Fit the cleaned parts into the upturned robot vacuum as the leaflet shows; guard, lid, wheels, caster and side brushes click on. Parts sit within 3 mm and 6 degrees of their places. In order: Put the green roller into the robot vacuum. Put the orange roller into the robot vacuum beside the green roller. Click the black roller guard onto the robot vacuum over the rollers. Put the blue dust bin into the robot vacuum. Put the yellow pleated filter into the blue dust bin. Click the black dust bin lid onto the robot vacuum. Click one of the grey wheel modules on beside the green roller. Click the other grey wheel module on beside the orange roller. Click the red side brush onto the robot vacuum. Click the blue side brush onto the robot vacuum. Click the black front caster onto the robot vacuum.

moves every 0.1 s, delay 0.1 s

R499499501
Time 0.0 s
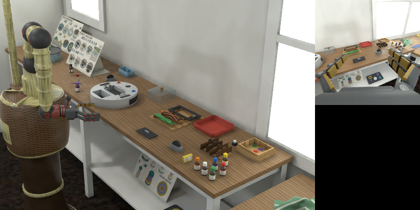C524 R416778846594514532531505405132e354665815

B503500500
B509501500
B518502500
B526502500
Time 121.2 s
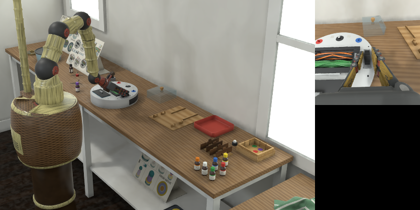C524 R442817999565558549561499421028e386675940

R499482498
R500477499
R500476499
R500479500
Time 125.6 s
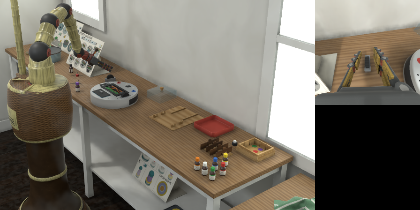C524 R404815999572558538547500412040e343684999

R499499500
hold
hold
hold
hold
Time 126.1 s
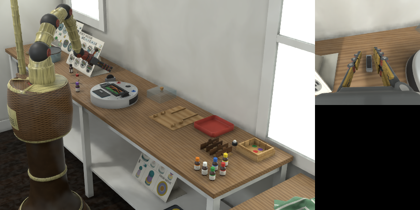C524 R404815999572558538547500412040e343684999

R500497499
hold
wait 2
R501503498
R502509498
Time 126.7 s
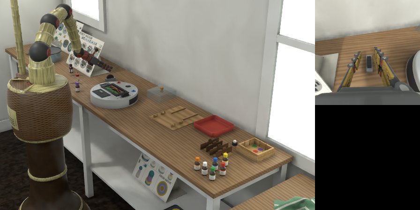C524 R404816999572558538547500412040e343685999

R503517497500501499500
R503522497
R502524497
R501520497
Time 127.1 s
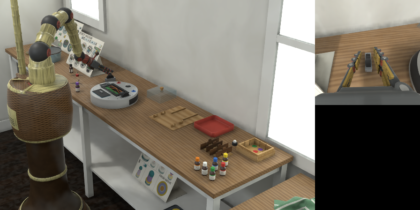C524 R405826999573558538546499411040e344693999

R500513497
R499506497
hold
R500499498
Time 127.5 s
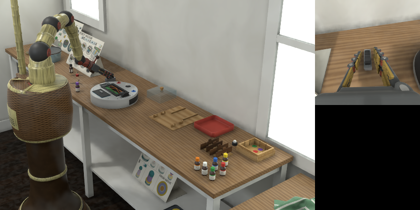C524 R405829999573557538546500411040e344697999

hold
hold
R499498499500500500460
hold
hold
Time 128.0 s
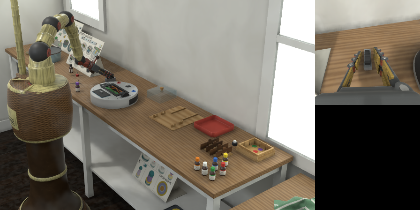C524 R405829999573558538546500411040e344697999

hold
hold
hold
hold
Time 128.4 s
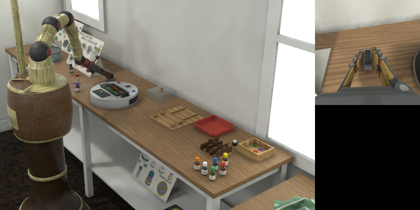C524 R405829999573558538546500411027e344697999

hold
R500498498
hold
hold
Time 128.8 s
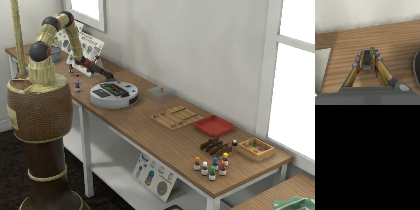C524 R405829999573558538546500411021e344697999

hold
R500494498
R499490497
R500481494
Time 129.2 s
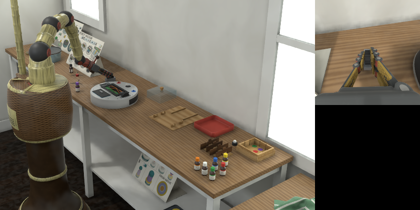C524 R405827999573558538546500411018e344696999

R499475488500499500500
R498471478500498500500
R496470467500497500500
R496471459500497500500
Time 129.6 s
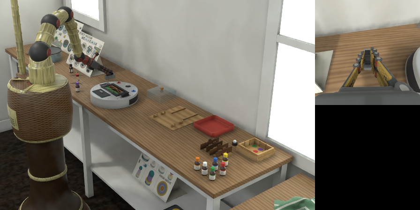C524 R404817999571558540549500413017e345682999

R496473454500497500500
R496477451500496500500
R495480450500496499500
R495486449500497499500
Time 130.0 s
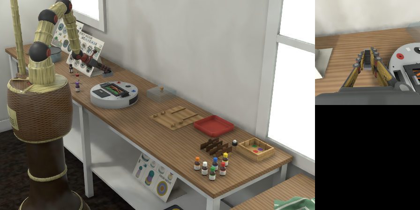C524 R403807999568558545555500416017e346668999

R496491448499497499500
R496496449499497500500
R496499453500497500500
R496503463
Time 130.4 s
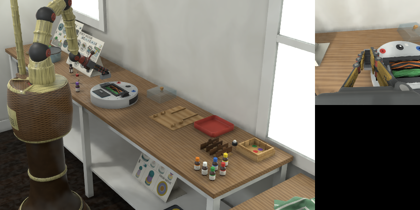C524 R401805999566558548559500419017e348662999

R497506474500499500500
R499507486
R500505495
R500502498
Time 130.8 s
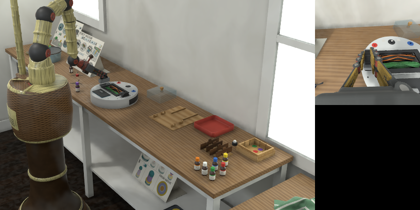C524 R400808999565558549560500420017e350664999

hold
hold
hold
R500500499
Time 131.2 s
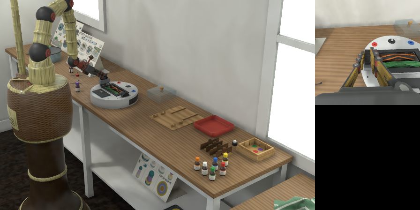C524 R400808999565558549560500420017e350664999

R500501500499499500500
R500502500
R500503499
R500503499
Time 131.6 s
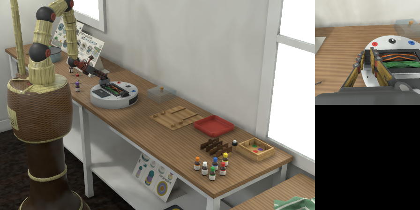C524 R400810999565558549561499420017e351666999

R501502499
R500501499
R499501498
R499500498
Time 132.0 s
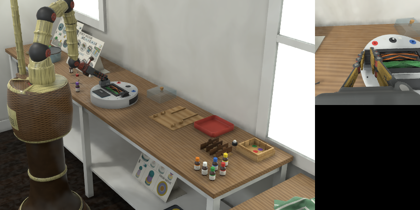C524 R401812999565558549561499420017e351667999

hold
hold
R500499498
R501500498
hold
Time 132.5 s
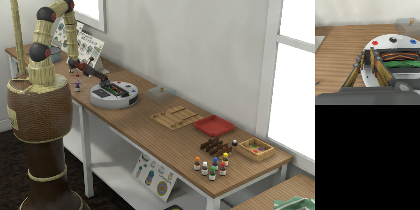C524 R401812999565558549561499420017e352668999

R500498499
hold
R499498500
R499499499
hold
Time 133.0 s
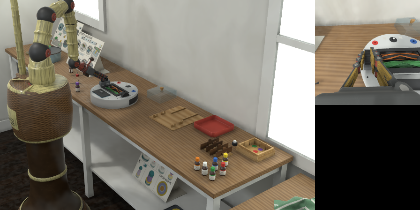C524 R401812999565558549560499420017e351668999

hold
R500498498
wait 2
R500502499
R500506499
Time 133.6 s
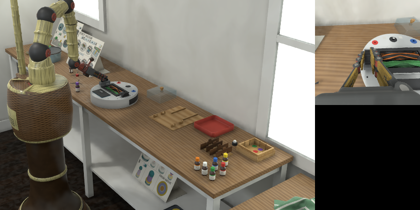C524 R401813999565558549561499420017e352669999

R499509498
R499509498
R500510498
R500510499
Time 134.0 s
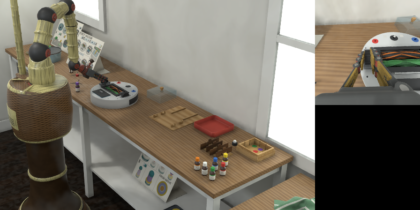C524 R401816999565558549560499420017e352673999

R500513499
R501514499
R501510499
Re504508510
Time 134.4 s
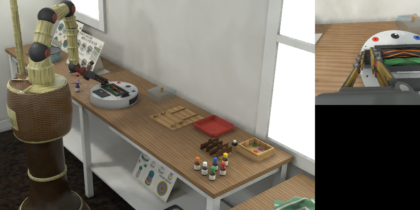C524 R401819999566557549560499420017e353675999

hold
hold
R500502498
R500497498
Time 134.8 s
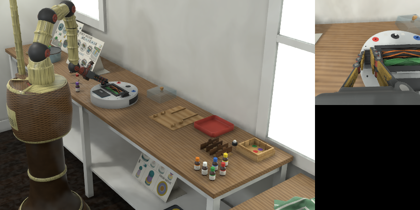C524 R401819999566557549560499420017e353675999

R500496498
hold
hold
R500496498500500500510
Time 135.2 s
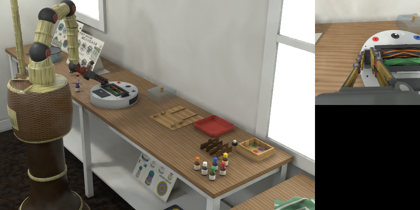C524 R401819999565558549561499420017e353674999

hold
hold
hold
hold
hold
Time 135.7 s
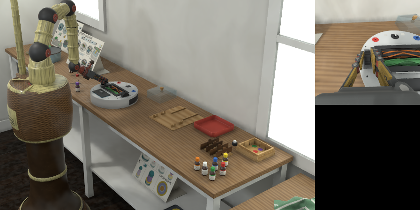C524 R401818999565558549560499420027e353673999

hold
hold
hold
hold
R500497499
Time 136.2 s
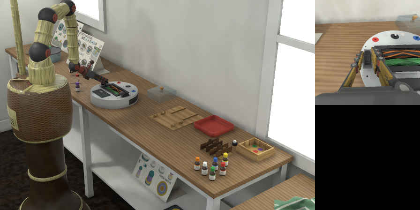C524 R401818999565558549561499420027e353673999

R500493499
R499485499
R498479500
R494477505
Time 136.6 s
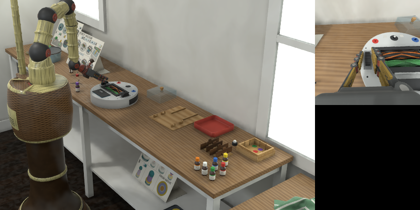C524 R401813999565558549561499420028e351669999

R489477512500500500518
R482481524
R475487532501500500500
R470491538
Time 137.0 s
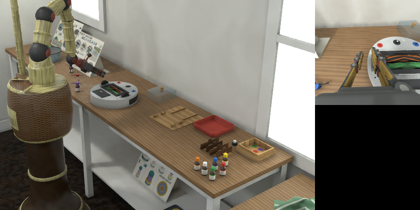C524 R392806999565558549561499420036e343663999

R467494540
R467496542501499500500
R467497542
R467499541
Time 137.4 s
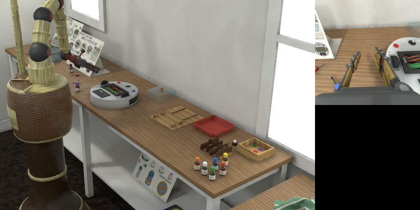C524 R377805999565557550561499421046e331665999

R467500541501500500500
R467503541501501499500
R467505541
R467508540501501500500
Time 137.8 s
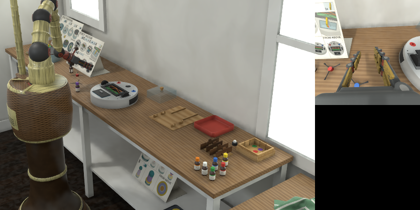C524 R363807999567556549559499420046e320672999

R468509540
R468511539501501500500
R468512539501502500500
R468514539501502500500
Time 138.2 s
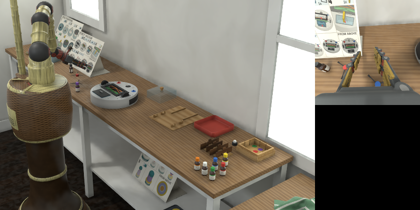C524 R351813999568556547557499418046e310684999

R469515538501501500500
R472515534501501500500
R476512529501501500500
R483508521501501500500
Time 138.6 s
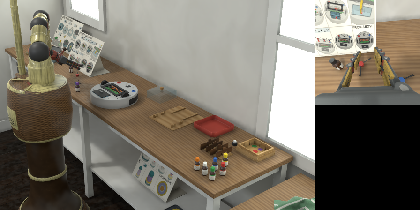C524 R338820999570555545554499416046e303700999

R489504513
R495500505
hold
hold
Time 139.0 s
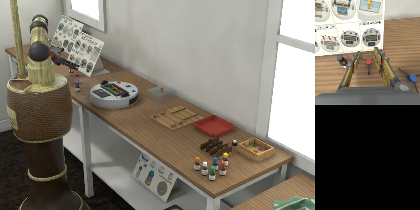C524 R335821999570555545554500416046e301704999

hold
R500503499
R500508498
R501516497500501500500
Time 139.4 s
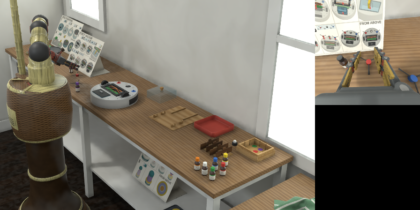C524 R335824999570555545554500416046e301706999

R502521497
R502523497
R501520497501500500500
R500515498
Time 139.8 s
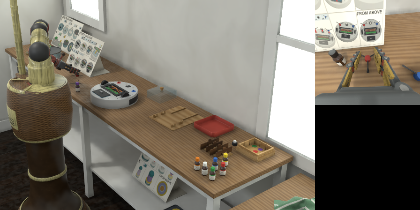C524 R336834999571555544553500415046e301715999

R499510498
R499505498
R500503498
R500503498500500500500
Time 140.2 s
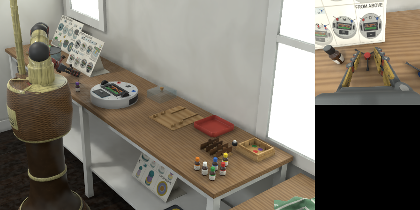C524 R336836999571555545553500415046e301719999

hold
hold
R500500498
R500498498500500501460
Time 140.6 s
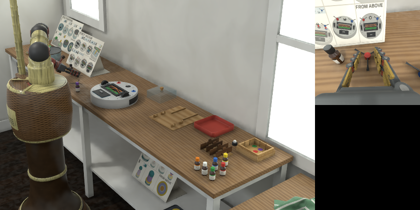C524 R336837999571554544553499415046e301720999

R499497498501500501460
R499497498501500501460
hold
R500497497500500500460
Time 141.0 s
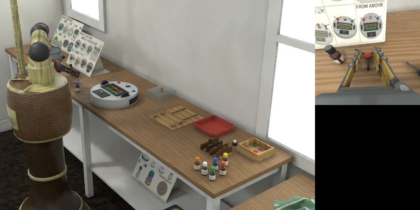C524 R336836999571555544553500415031e301719999

hold
hold
R501498498
hold
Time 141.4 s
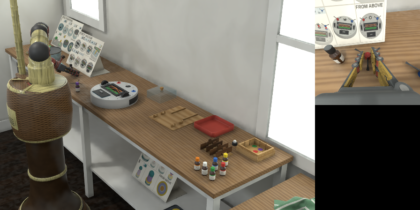C524 R336836999571555544553500415022e301718999

R500495498
R499490498
R499482499
R500474499
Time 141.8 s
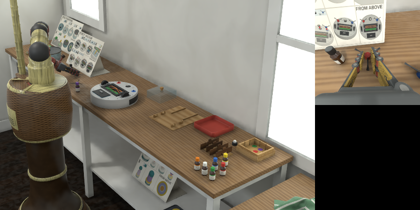C524 R336833999571555544553500415022e301715999

R500464499
R500459498
R500459498
R500464498
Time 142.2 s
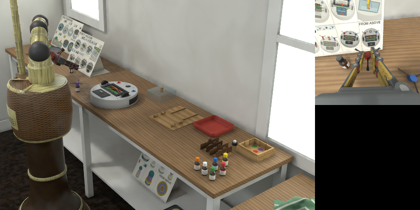C524 R336818999571555545553500415022e301701999

R500473498
R500482499
R500490499
hold
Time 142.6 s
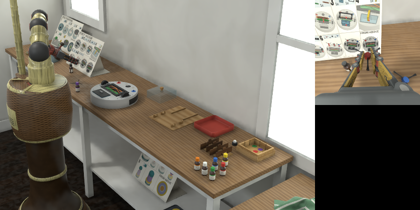C524 R336810999571555544553500415022e301695999

hold
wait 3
R500498497
hold
hold
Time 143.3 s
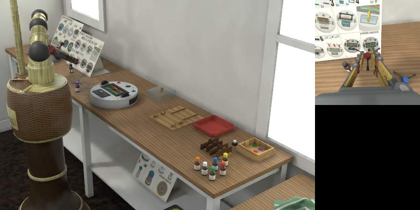C524 R336810999571555544553500415022e301695999

hold
B498497500
B491488500
B482475500
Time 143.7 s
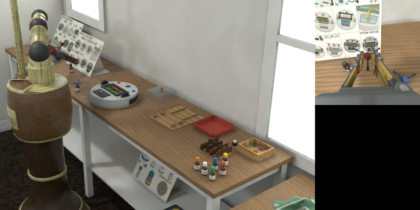C524 R336811999571555544553499415022e301695999

B474464500
B470457499
B469456499
B472461500
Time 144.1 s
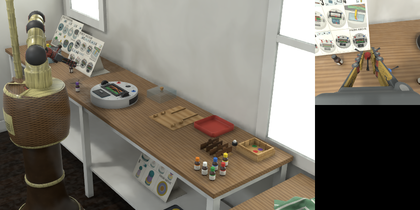C524 R335809999571555544553500415022e301694999

B478470500
B487481500
hold
hold
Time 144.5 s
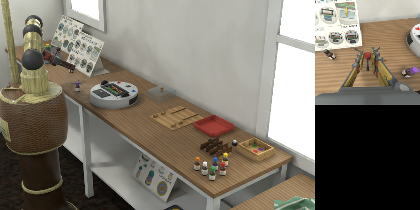C524 R335810999571555544553500415022e300697999

hold
hold
hold
hold
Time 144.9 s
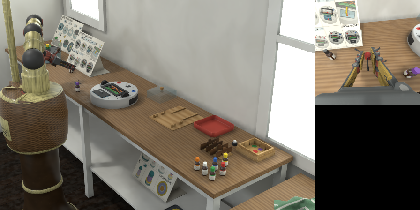C524 R335810999571555544553500415022e300695999

hold
hold
R506497496
R513494491
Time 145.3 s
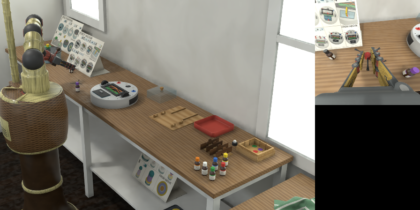C524 R336810999571555544553500415022e301695999

R524491486500499500500
R533488482500498500500
R542487479
R547488476500499500500
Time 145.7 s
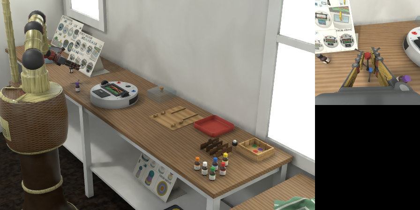C524 R349806999570555546555500416022e309686999

R548490475
R548491475500499500500
R548492475
R549494475500499500500
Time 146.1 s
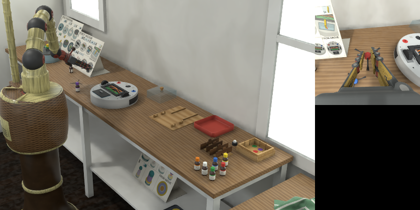C524 R371803999569555547556500417022e322678994

R549497475
R549499475500499499500
R548501475
R548503475500499500500
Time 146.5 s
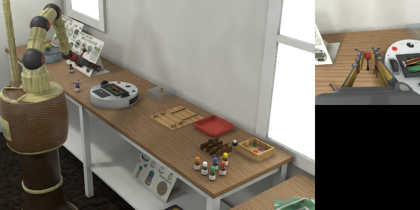C524 R395804999568555548558500418022e336675990

R548506474
R548508475500499500500
R547509476
R544510477500499499500
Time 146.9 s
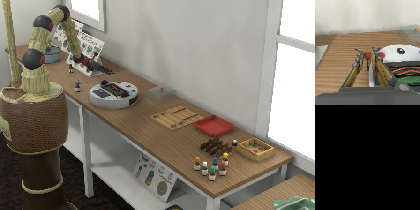C524 R415808999567555549559500419022e350677985

R536511480
R527510485
R516507490500500500500
R507505494
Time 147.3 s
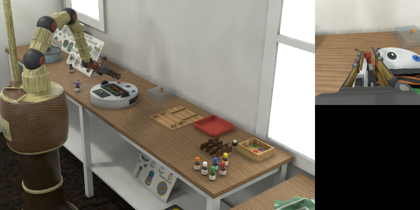C524 R426813999567555550560500420022e359681983

hold
hold
hold
R499501497500499500500
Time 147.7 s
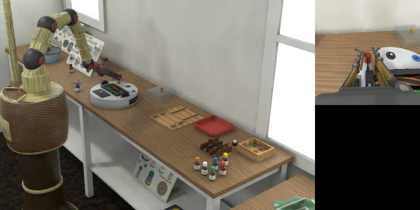C524 R426814999567555550560500420022e360681983

R499504497499499501500
R499505497
R499503498
R499502498
